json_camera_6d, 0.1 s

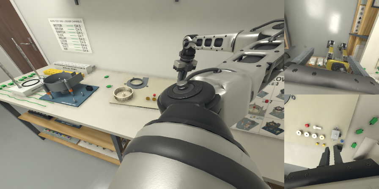R 232 -84 606, 0 79 61, 97 -15 19, 14. L -304 116 -76, 0 79 62, 40 -56 72, 110. Base. Head -66 38. Camera 487, 0 -79 -61
{"right": {"position": [0.232, -0.084, 0.606], "rotation": [-0.247, -0.595, 0.764, 0.969, -0.152, 0.195], "gripper": 0.014}, "left": {"position": [-0.304, 0.116, -0.076], "rotation": [-0.914, -0.249, 0.319, 0.405, -0.563, 0.721], "gripper": 0.110}, "base": [0.000, 0.000, 0.000], "head": [-1.153, 0.662]}

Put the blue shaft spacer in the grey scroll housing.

{"right": {"position": [0.230, -0.084, 0.606], "rotation": [-0.248, -0.595, 0.765, 0.969, -0.154, 0.194], "gripper": 0.014}, "left": {"position": [-0.305, 0.116, -0.076], "rotation": [-0.914, -0.248, 0.320, 0.405, -0.563, 0.720], "gripper": 0.110}, "base": [-0.033, 0.000, -0.008], "head": [-1.152, 0.662]}
